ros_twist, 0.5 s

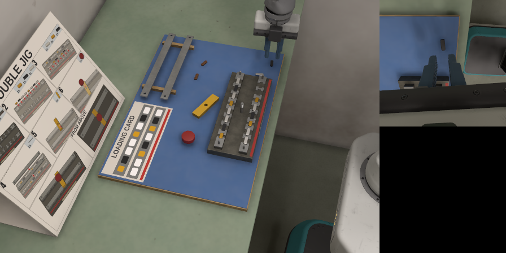R 419 -277 63, 0 1 -100, -99 -15 0, 18. Camera 269 738 991, 23 -59 -77, -94 -33 -3

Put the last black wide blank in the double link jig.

twist: {linear: {x: 0.001, y: -0.018, z: -0.017}, angular: {x: -0.01, y: -0.01, z: 0.02}}
gripper: {position: 0.018}
